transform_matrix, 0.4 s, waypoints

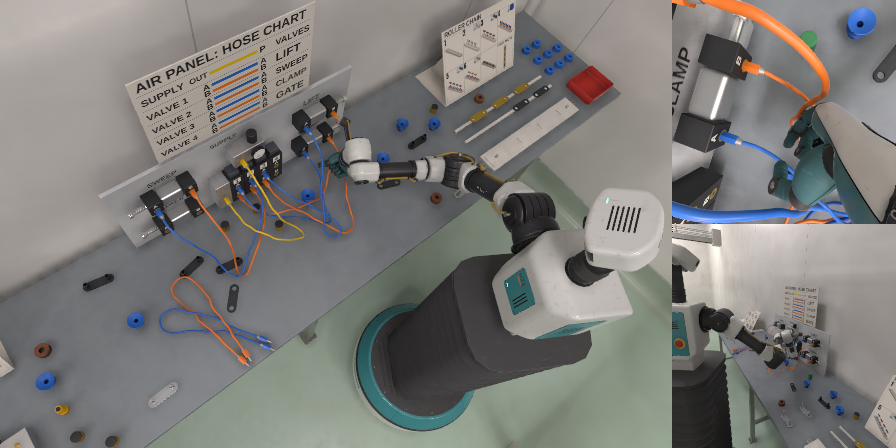R 439 -580 980, 74 -9 -66, -64 -38 -67, 9, tips 18 30 107, 18 64 108, 7 43 74, -10 40 66, -22 39 60. Base. Camera 652 239 2301, -16 -41 -90, -99 13 11
matrix: 0.190 -0.641 0.744 0.439 -0.920 -0.380 -0.093 -0.580 0.342 -0.667 -0.662 0.980; gripper: 0.009; thumb: 0.018 0.030 0.107; index: 0.018 0.064 0.108; middle: 0.007 0.043 0.074; ring: -0.010 0.040 0.066; little: -0.022 0.039 0.060
base: 0.000 0.000 0.000

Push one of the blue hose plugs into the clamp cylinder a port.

matrix: 0.186 -0.644 0.742 0.432 -0.922 -0.376 -0.096 -0.570 0.341 -0.666 -0.663 0.987; index: 0.017 0.064 0.109; middle: 0.006 0.044 0.074; little: -0.021 0.039 0.060
